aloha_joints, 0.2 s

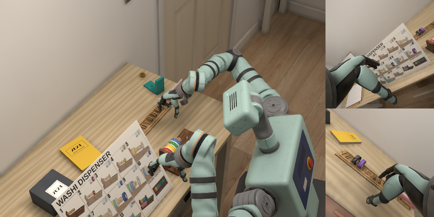R joints 102 72 -48 124 110 -118 130, 561 -155 103, 4 18 -98, 97 -25 0, 39, tips 13 4 105, 13 75 105, 5 36 62. L joints 166 102 -77 114 165 -141 104, 404 299 317, 0 0 -100, -100 0 0, 81, tips 13 10 103, 18 -89 104, 3 -90 105. Torso joints 60. Base. Camera 92 1209 1533, 24 -67 -70, -95 -32 -1
[2.903, 1.787, -1.349, 1.993, 2.873, -2.453, 1.818, 1.00, 0.013, 0.010, 0.103, 0.018, -0.089, 0.104, 0.003, -0.090, 0.105, 1.780, 1.254, -0.831, 2.167, 1.919, -2.061, 2.264, 0.48, 0.013, 0.004, 0.105, 0.013, 0.075, 0.105, 0.005, 0.036, 0.062, 0.060, 0.000, 0.000, 0.000]

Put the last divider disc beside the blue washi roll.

[2.903, 1.787, -1.350, 1.993, 2.874, -2.454, 1.818, 1.00, 0.013, 0.010, 0.103, 0.018, -0.089, 0.104, 0.003, -0.090, 0.105, 1.727, 1.299, -0.811, 2.081, 1.888, -2.052, 2.095, 0.48, 0.013, 0.004, 0.105, 0.013, 0.075, 0.105, 0.005, 0.036, 0.062, 0.060, 0.000, 0.000, 0.000]
